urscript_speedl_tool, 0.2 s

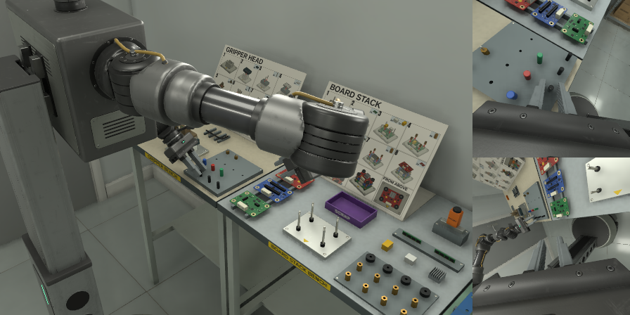R 106 667 976, -42 71 57, 42 71 -57, 22. L -132 876 1278, 62 71 -34, -48 0 -88, 24. Base. Camera 1774, -1 54 84, 100 1 0

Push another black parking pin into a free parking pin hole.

speedl(in_tool([0.000, 0.000, 0.000, 0.00, 0.00, 0.00]), a=5) # right
rq_move(203) # right
speedl(in_tool([-0.010, -0.003, 0.015, 0.00, 0.00, 0.00]), a=5) # left
rq_move(200) # left
set_base([0.000, 0.000, 0.00])
